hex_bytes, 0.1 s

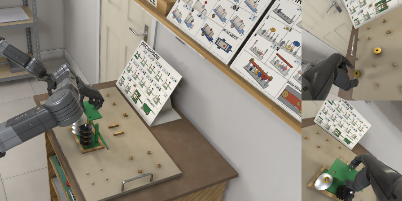R -178 968 1323, 1 100 0, 89 -1 46, 42, tips 14 20 124, 24 75 125, 6 78 125, -10 42 56, -22 42 51. L -390 1096 1595, 0 100 0, -53 0 -85, 23, tips 15 -20 124, 15 -73 126, 6 -43 74, -10 -40 67, -21 -39 60. Base. Camera 1157, 5 56 82, 100 -9 0

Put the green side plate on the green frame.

8027CF844800800800B81800800800800800800800800800800800800800800800800800800800800800C26800800800800800800800800800800800800800800800800800800
